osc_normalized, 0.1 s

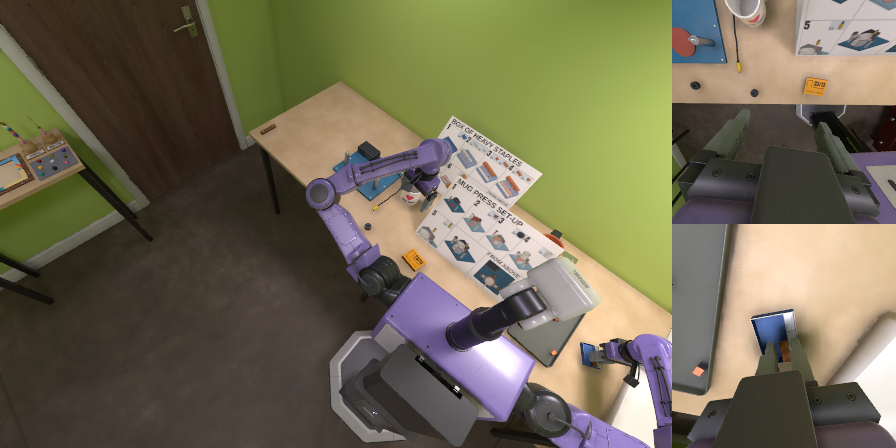R 463 -466 28, 0 0 -100, 45 -89 0, 21. L 369 330 310, 0 0 -100, -26 -97 0, 94. Base. Camera -278 152 1145, 40 31 -86, 67 -74 5

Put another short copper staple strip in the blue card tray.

[0.002, 0.003, 0.037, 0.000, 0.000, 0.000, 0.43, 0.000, 0.000, 0.000, 0.000, 0.000, 0.000, -1.00, 0.000, 0.000, 0.000]
